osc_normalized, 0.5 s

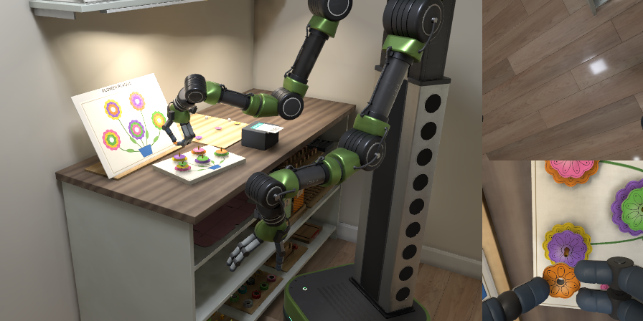R 614 -305 887, 4 -7 -100, -56 82 -8, 18, tips 0 -18 129, 12 17 130, -12 17 130. L 566 326 765, 32 -11 -94, -95 -7 -31, 126, tips 0 75 145, 12 -74 147, -12 -74 147. Base. Camera 1011 1373 1538, -33 -86 -39, -94 35 1

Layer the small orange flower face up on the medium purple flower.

[-0.037, -0.008, -0.143, -0.005, 0.040, 0.000, 0.96, 0.000, -0.015, 0.012, 0.000, 0.015, 0.006, 0.000, 0.009, 0.011, 0.000, 0.000, 0.000, 0.000, 0.000, 0.000, -1.00, 0.000, 0.000, 0.000, 0.000, 0.000, 0.000, 0.000, 0.000, 0.000, 0.000, 0.000, 0.000]
